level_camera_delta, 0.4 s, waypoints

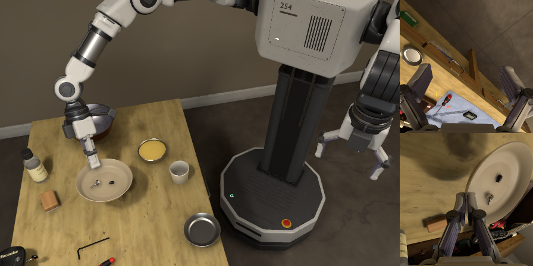R -307 735 584, 20 86 -47, 59 -49 -65, 2. L 292 532 415, 0 100 0, 85 0 -53, 96. Camera 850, -1 73 69, 100 1 0

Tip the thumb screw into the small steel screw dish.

R504498502491499514498 L500500500
